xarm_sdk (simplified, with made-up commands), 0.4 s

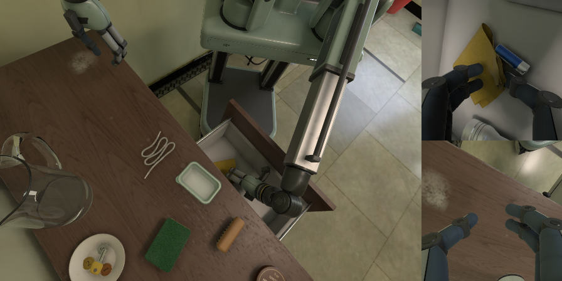R 357 -529 335, 0 2 -100, 26 97 2, 36, tips 0 -27 146, 12 26 146, -12 26 146. L 573 -116 30, -41 -39 -82, 36 76 -54, 23, tips 0 21 145, 12 -19 146, -12 -19 146. Camera 726 -295 759, -37 10 -92, -7 99 14
right.set_servo_cartesian([356.6, -529.5, 335.0, 178.7, -0.2, 164.9])
right.set_gripper_position(244)
right.move_thumb(0.0, -27.4, 145.7)
right.move_index(11.5, 25.9, 146.4)
right.move_middle(-11.5, 25.9, 146.4)
left.set_servo_cartesian([573.4, -115.8, 29.7, -146.7, -9.7, 148.1])
left.set_gripper_position(152)
left.move_thumb(0.0, 20.7, 145.3)
left.move_index(11.5, -19.2, 146.3)
left.move_middle(-11.5, -19.0, 146.4)

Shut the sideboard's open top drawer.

right.set_servo_cartesian([356.5, -529.5, 335.0, 178.7, -0.2, 164.9])
right.set_gripper_position(245)
right.move_thumb(0.0, -27.3, 145.0)
right.move_index(11.5, 26.1, 146.4)
right.move_middle(-11.5, 26.1, 146.5)
left.set_servo_cartesian([588.8, -104.0, 43.3, -146.7, -9.7, 148.1])
left.set_gripper_position(154)
left.move_thumb(0.0, 21.2, 145.2)
left.move_index(11.5, -20.1, 146.2)
left.move_middle(-11.5, -19.1, 146.4)
